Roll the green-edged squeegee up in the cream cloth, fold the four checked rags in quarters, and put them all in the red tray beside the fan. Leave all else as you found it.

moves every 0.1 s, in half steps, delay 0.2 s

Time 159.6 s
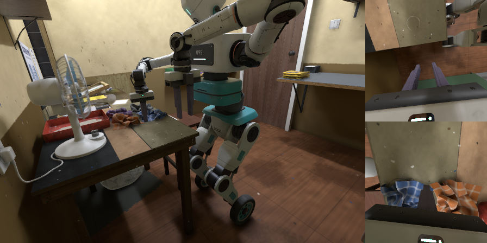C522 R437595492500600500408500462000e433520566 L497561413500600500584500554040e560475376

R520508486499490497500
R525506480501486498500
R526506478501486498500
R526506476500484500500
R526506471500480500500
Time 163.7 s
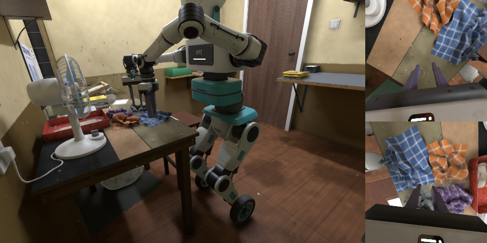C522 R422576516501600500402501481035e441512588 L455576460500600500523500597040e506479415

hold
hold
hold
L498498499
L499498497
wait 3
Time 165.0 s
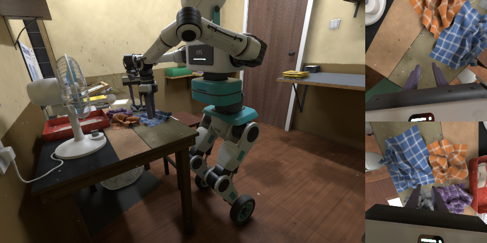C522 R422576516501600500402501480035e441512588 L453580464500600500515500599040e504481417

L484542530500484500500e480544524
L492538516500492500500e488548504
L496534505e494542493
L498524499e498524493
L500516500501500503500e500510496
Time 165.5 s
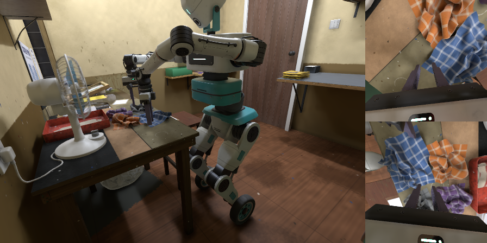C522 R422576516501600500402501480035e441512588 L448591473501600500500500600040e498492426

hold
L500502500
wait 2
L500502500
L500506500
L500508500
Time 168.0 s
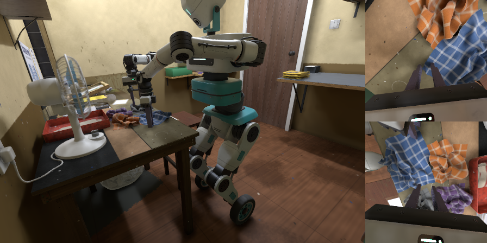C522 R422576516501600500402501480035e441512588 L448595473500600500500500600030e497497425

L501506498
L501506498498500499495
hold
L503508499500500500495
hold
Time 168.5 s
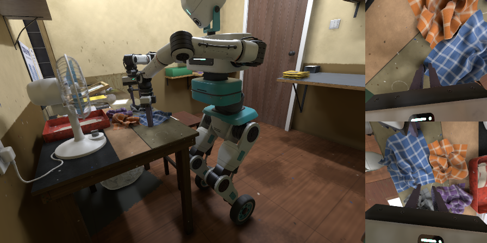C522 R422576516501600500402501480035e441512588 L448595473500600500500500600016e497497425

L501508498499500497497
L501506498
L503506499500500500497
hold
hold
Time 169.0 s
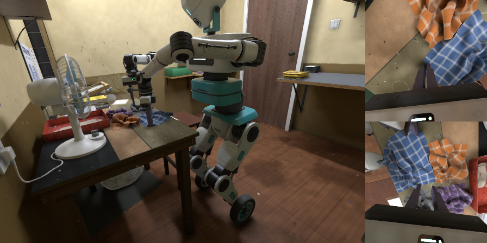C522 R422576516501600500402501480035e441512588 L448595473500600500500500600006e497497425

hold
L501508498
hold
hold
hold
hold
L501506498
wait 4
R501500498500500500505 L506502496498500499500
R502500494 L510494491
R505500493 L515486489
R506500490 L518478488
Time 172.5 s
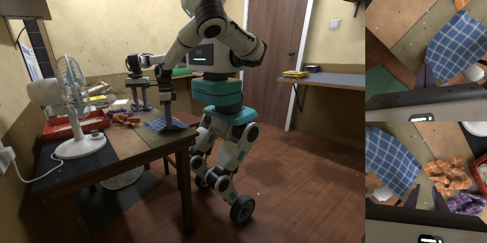C522 R434575494501600500402501520040e432514568 L477585444501600499500501600003e519480395

hold
hold
hold
hold
hold
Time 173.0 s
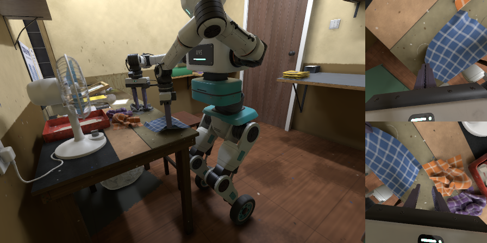C522 R434575494501600500402501520040e432514568 L477585444501600499500501600003e519480395

hold
hold
hold
hold
hold
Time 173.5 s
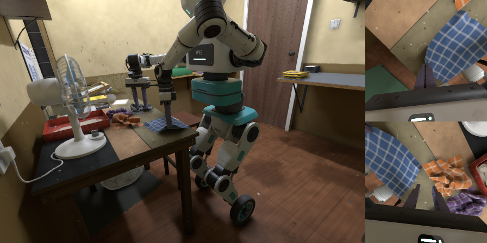C522 R434575494501600500402501520040e432514568 L477585444501600499500501600003e519480395

hold
hold
hold
R501502498 L501500498
R507506481e495494485 L509506487
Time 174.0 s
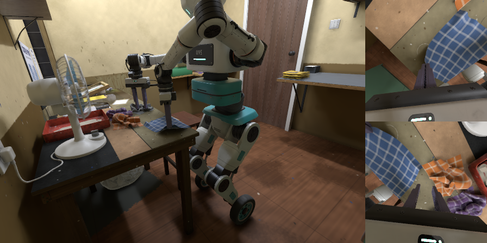C522 R434575494501600500402501520040e432514568 L477585444501600499500501600003e519480395

R514510465e491498467 L521510474
R518510458 L525512469
R520512459 L523512468
R518512458 L525514469
R518510460 L524512471
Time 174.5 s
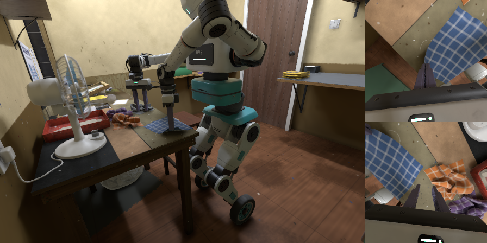C522 R436577487501600500402501520040e431514562 L480587440501600500500500600003e522480392

R509506476 L514506482
R503502493 L504502495
L500500500
hold
hold
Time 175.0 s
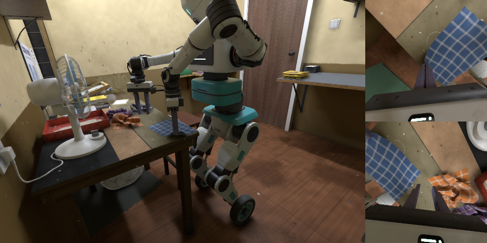C522 R439579480501600500402501520040e430516554 L485590434501600500500500600003e527481388

hold
hold
hold
hold
hold
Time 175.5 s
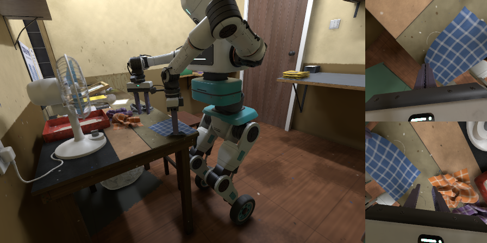C522 R439579480501600500402501520040e430516554 L485590434501600499500501600003e527481388

hold
hold
hold
R504502495500498500500
R522516476500488500500
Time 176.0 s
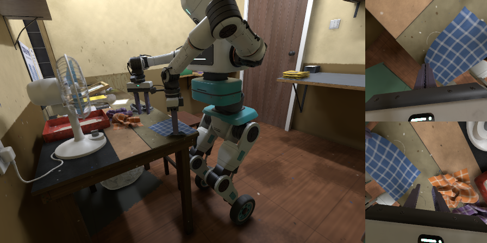C522 R439579480501600500402501520040e430516554 L485590434501600499500501600003e527481388

R541534454500478500500
R548540448500474500500
R543540456500476500500
R525542475
R508540490498496499500
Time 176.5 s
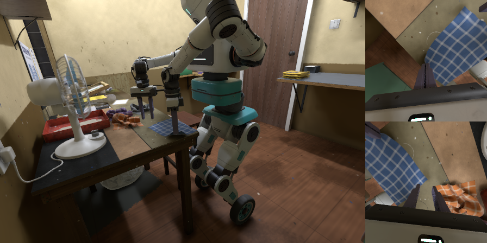C522 R447585472501600501400501506040e430519545 L485590434501600499500501600003e527481388

R501524498
hold
hold
hold
R498506499
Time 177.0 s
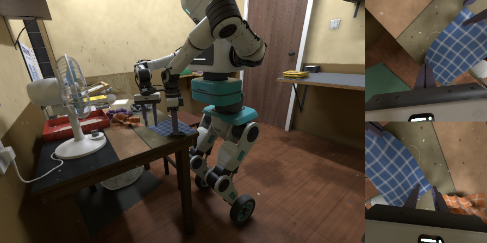C522 R450593468501600500400501500040e431523541 L485590434501600499500501600003e527481388

R498512499
hold
R500502500
hold
hold
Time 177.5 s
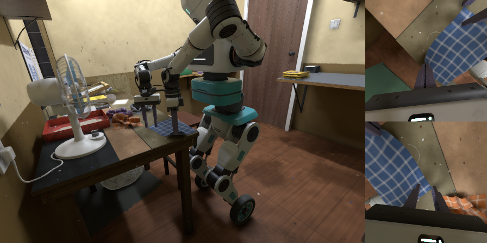C522 R450594468501600500400501500040e431524541 L485590434501600499500501600003e527481388

R500502500
R500504500
R500504500
R500504500
R500504500
R500508500
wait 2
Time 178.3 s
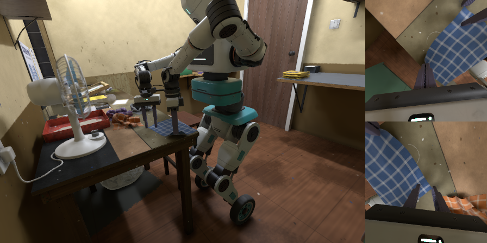C522 R450595468501600500400501500040e431524541 L485589434501600499500501600003e527481388

hold
hold
R501508503500500500495
hold
hold
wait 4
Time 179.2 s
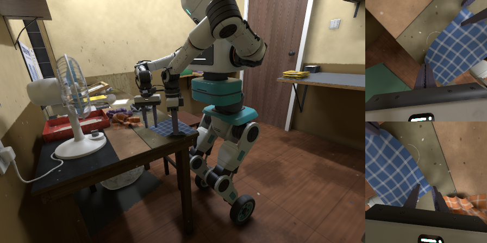C522 R450595468500600500400500500040e431524541 L485590434501600499500501600003e527481388

R500510500501500498495
hold
R501508503502500501495
hold
R501508503501500498495
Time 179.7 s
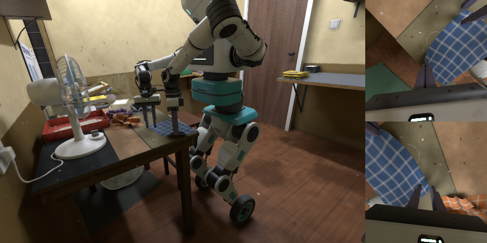C522 R449595468501600500400501500025e431524541 L485589434501600499500501600003e527481388

hold
R499508502500500500495
hold
R501510503500500500495
hold
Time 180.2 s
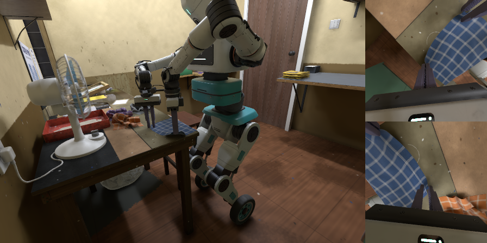C522 R450595468500600500400500500016e431524541 L485589434501600499500501600003e527481388

R499508502503500499497
hold
R499508502500500500497
R499508502500500500500
hold
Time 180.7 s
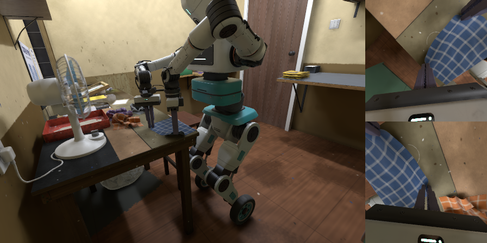C522 R450595468501600500400501500002e431524541 L485589434501600499500501600003e527481388

hold
R499508502500500500497
hold
hold
R499508502502500501504
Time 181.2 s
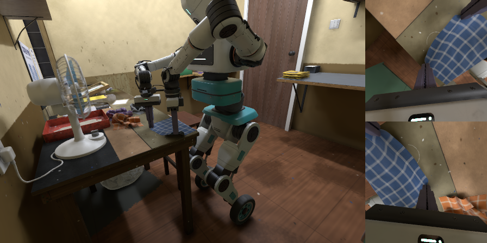C522 R450595468501600500400501500002e431524541 L485589434501600499500501600003e527481388

hold
hold
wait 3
R497502503500502500500 L495500496500502500500
R495494502500504500500 L488500491500504500500
R492482499500504500500 L483500489500504500500
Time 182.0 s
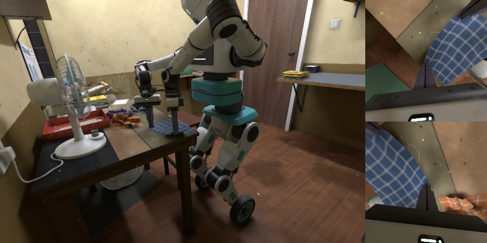C522 R450595468500600500400500500002e431524541 L485589434501600499500501600003e527481388

R488474498500504500500 L478500485500506500500
R481482493502506501500 L469502481500508500500e492504503
R473494487502508501500 L462504477500508500500
R468498483500510500500 L458504475500508500500
R466500483500510500500 L456502475499510502500
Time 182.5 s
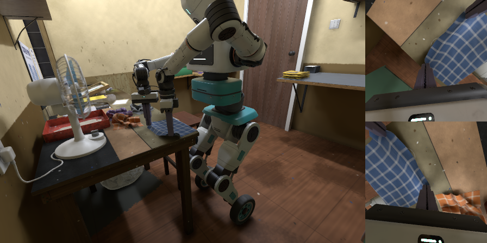C522 R446591467500600500400500505002e431522541 L478590430501600500505500600003e526483387

R466500483500508500500 L457502473497510501500
R468500483499508502500 L455502472497508501500
R468500483499510502500 L456504475500508500500
R466500483500510500500 L456504475500510500500e483514511
R466500483500508500500 L457502473500510500500
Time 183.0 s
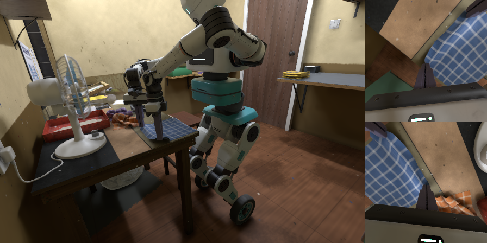C522 R437591462500600500401500514002e431522537 L466590423501600499514501599003e523487388

R468500483499508502500 L459502473499508502500
R475500488499508502500 L467502481499506502500
R482500491 L477502487500506500500
R491500495500502500500 L488500493
hold
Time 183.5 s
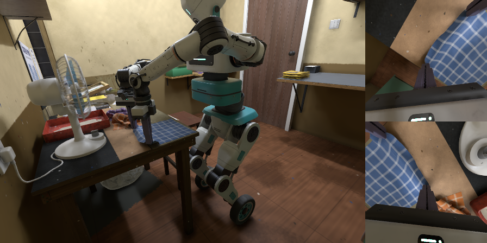C522 R429591458500600500402500522002e432522533 L456591417501600500521500598003e519492391

L500500500
hold
hold
R499496502e499492502 L500496500
R499482502e499476502 L500482500e499476502
R500466500e500462500 L500466500e499462502
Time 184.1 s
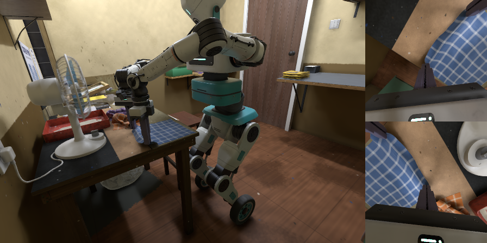C522 R428591458501600500402500522002e432522533 L455591416501600500522500598003e518493391

R500458500e500456500 L501458498e500456500
R500462500e500460500 L501462498e500460500
R500474500e500474500 L500474500e500472500
hold
L500500500498500499500
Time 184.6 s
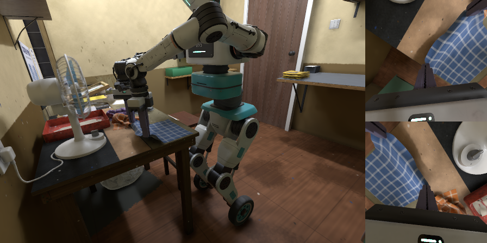C522 R428581458500600500402500522002e432512533 L455581416501600500522500598003e518484391

hold
hold
hold
R491508495 L492508493
R481518488 L484518487
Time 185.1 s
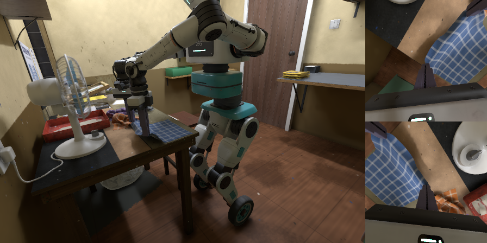C522 R428581458501600500402500522002e432511533 L455581416501600499522501598003e518482392

R472528483 L474528484502500501500
R467532479499500502500 L467530479501500503500
R467530479 L467530479501500503500
R471524480496498499500 L470524482504502501500
R485500490493490491500 L484500492512510502500
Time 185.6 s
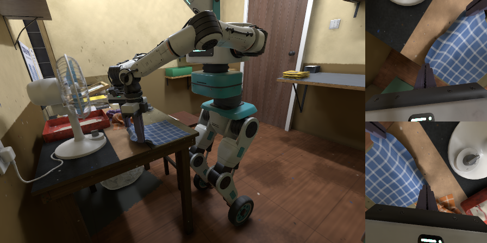C522 R422587454501600500402500522002e433514528 L449587412500600501522499598003e515488393

R500476500489484485500 L500476500519516505500
R507462505486482480500 L507464503524518505500
R510464506486482480500 L509464505525518503500
R510470508486482482500 L512470509521518506500
R513474509482482485500 L515474510520518510500e537494471
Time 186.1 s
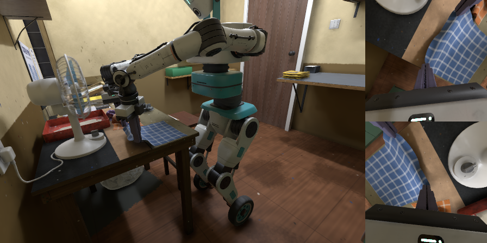C522 R420583452513599492401514510002e434514529 L447584411498599516533485593003e518493390

R516476513479482488500 L517476511520518514500
R518480514478482489500 L517478511520520514500
R518480514478482489500e496506544 L519480512518520514500
R519480512478480489500e497504540 L519482512518518515500
R520484514478480496500 L524486516512518520500
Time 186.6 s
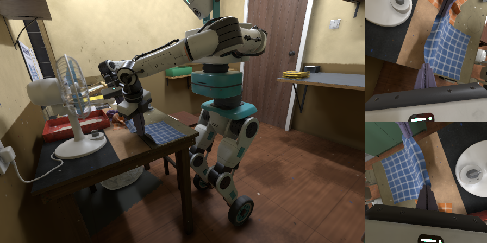C522 R425577455528593478404526489002e432516540 L451577414492593535552473581003e527494382

R525490518479482505500 L528490517507518522500
R527492519477482508500 L528490517504518523500
R527492519477482508500 L528492517501518524500
R527492519478482507500 L530494518501518524500
R529494520477482508500 L529492520501518524500
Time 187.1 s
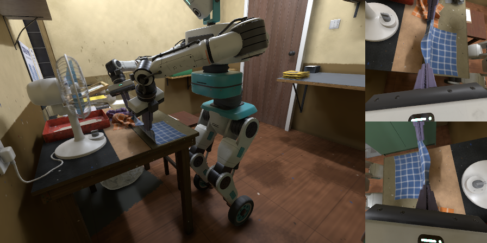C522 R431573460532588464408519467002e432518554 L458573418481587545570480569003e541496374

R528492517477482508500 L529492520501518524500
R528492517477482508500 L530492518501518524500e554504487
R529494520480482512500 L530496518498516523500
R529500520483484515500 L529500520494516521500
R527504519486486520500 L531504520488516519500
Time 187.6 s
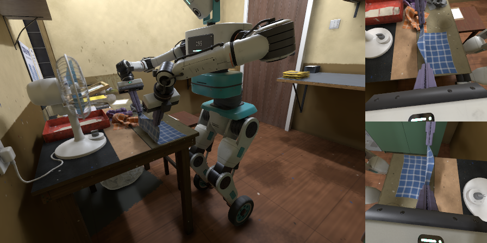C522 R439571465531581451414503449002e436521569 L466571423469581549583498556003e555498370

R529506520487486523500 L531506519484514520500
R531508520489486524500 L531506519481514521500
R529508520491486524500 L531506519481514521500
R529506520491486524500 L529508520482514519500
R529508520491484524500 L529508520482514519500
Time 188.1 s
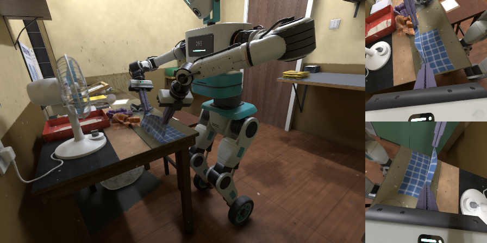C522 R447573470522580445424479439002e441520581 L474573429459580543588522542002e566498368

R525512518494484526500 L528512517481514516500
R524516516499486525500 L526516516478514513500
R522520515501486526500 L522520515475514510500e496502499
R520522514501486526500 L521520512475514510500e491504501
R520522514501486526500 L521522512475516510500
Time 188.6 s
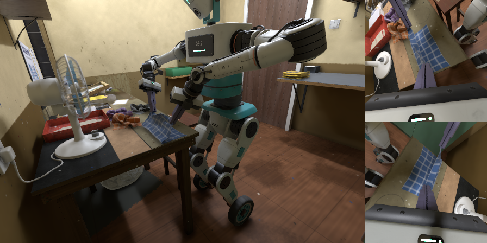C522 R454576475510581442441458431002e444519588 L482576434452581534587542524002e572500368

R520522514503486527500 L521522512475516510500
R516526513504486527500 L517526511474514507500
R513530509505486526500 L513532509474514505500
R510536508508484524500 L510536506474516505500
R508538507508484523500 L509536505475516503500
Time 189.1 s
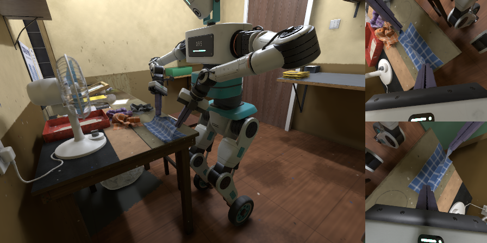C522 R460583478497583445463448423002e446522589 L487583437449583521585552501002e569503368

R505530504507488520500e498516484 L507530505480512501500
R503520503505492515500e497510486 L506522502485508501500
R501510503
L502504501
hold
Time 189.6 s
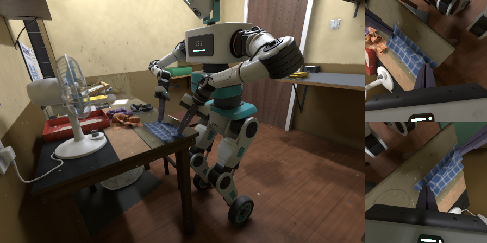C522 R461590479488585449481447417002e446527585 L489590439449585512583553482002e561509370

R500500500
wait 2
R502502505 L503500499
R503504508 L503502499
R503504508 L504504500
R503502508 L504504500
hold
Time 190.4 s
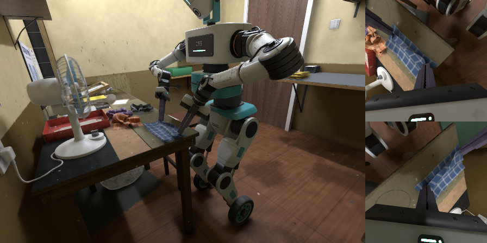C522 R462591480488585449481447417002e446527586 L489591439449585512583553482002e561509370

R501500503502500501500
hold
R499500502
hold
R497500501500500500514 L501500498498500499514
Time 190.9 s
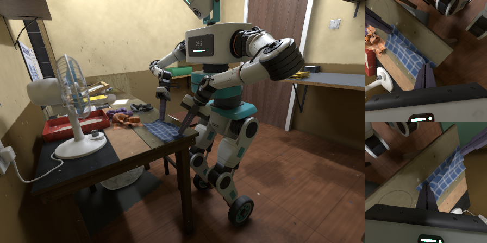C522 R463591481489585449481448417002e447527587 L489591439449585512583553482003e561510370

hold
hold
L501500498500500500500
R500500500
hold
hold
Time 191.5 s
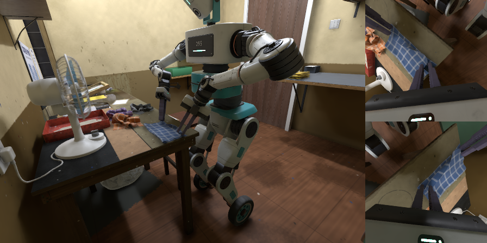C522 R462591482489585449481448417016e447527587 L490591438449585512583552481017e561510370

hold
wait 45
R500500504502500501500 L504500500501500498500
R501498509504500500500 L509498499500500496500
R503498514505500498500 L514498497498500495500
R504498517507500498500 L517498496498500493500
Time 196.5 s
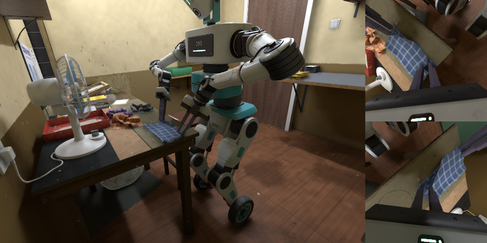C522 R462591482488585449481448417016e447527587 L490591438449585512583552482017e561509370

R504498519507500498500 L519498496498500493500
R504496519507500498500 L519496496498500493500
R502496518509502499500 L517496496499498491500
R502492518510504497500 L517492494500496489500
R500484517514510492500 L515482489501490485500
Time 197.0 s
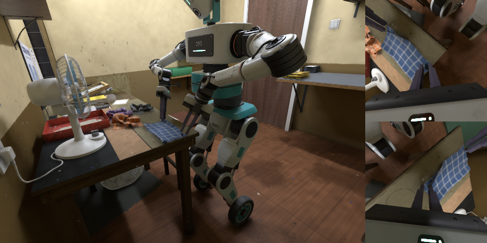C522 R463590486490589455481454414016e446525588 L494590437454588510586547481017e562507369

R495474518517516489500 L514474486501484481500
R495470513518520488500 L514472486502482479500
R496472509515522489500 L512472485503480480500
R496476500512524492500 L507476481504480484500e492470499
R493480491511526494500 L502480479501480487500
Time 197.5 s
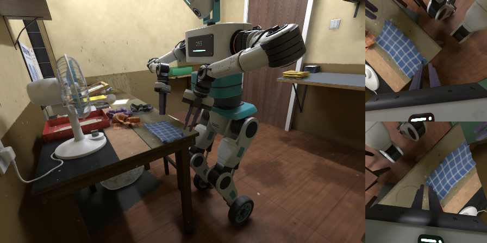C522 R463585491492594468468467411016e443523583 L499585434467594507594533491017e560501369

R493484484509526493500 L498484478500478489500
R493484484509526493500 L495484479502478490500
R493482484508526495500 L495482479502478490500
R493482484508526495500 L498482478500480489500
R492484486508528495500 L497482480500480489500
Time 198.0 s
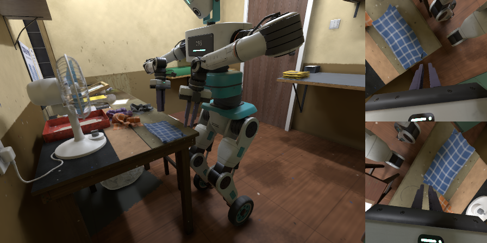C522 R461580489493598479445479419016e438524572 L499580429478597503597522511017e559495369

R492482486508528495500 L499484480502478490500
R495482485508526495500 L498484478502478490500
R495482485508526495500 L498482478500480489500
R495482485509528493500e487480463 L497482480500480489500
R493482484509528493500e483466466 L496482481502478490500
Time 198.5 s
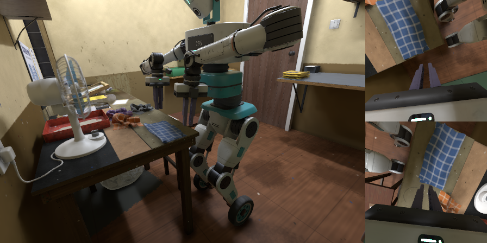C522 R459575485494599489425488435016e435524560 L499575423487599501594512531017e558492369

R493482484508526495500e486464469 L497482480502478490500
R495484485507524494500e490464470 L499484480500480489500
R496488488506520496500e491470479 L498486484501484492500
R497490492503514497500e495478485 L498490489500490496500
R500494496501508498500
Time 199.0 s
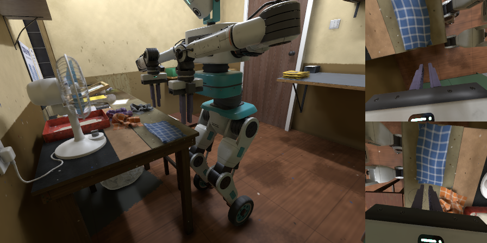C522 R458570480498600498410498456016e432517550 L498570418497600500587502549017e557489370

L501500498500498500500
L500500500
hold
hold
hold
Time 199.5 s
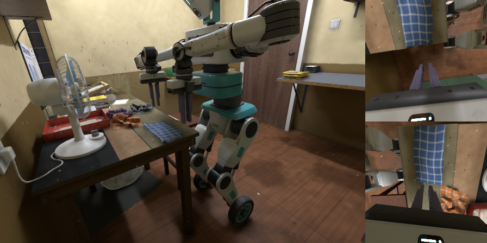C522 R458568479500600500407500462016e431514549 L498568416499600500584500554017e557489370

R500502496500506500534 L500502500500500500540
R502502490500514500500 L502502501500500500540
R503504486500522500500 L502502501500500500540
R503504482500528500500 L502502501500500500540
R503504480500530500500 L502502501500500500530
R505504481500530500500 L502502501
